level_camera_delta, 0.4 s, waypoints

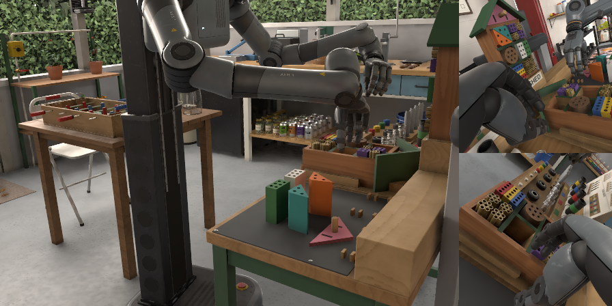R 288 303 1051, 0 100 1, 57 -1 82, 65, tips 17 6 124, 27 88 125, 6 87 125, -13 40 66. L 438 230 1365, -27 85 -46, -19 42 89, 10, tips 17 -34 123, 25 -60 124, 6 -60 125, -14 -60 121. Base. Camera 441, -1 29 96, 100 3 0

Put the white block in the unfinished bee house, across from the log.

R361515424501499500501t500500501i500500500m500500500r500500500 L500500500500500500499t500500500i500500501m500499500r500500500 B500500500
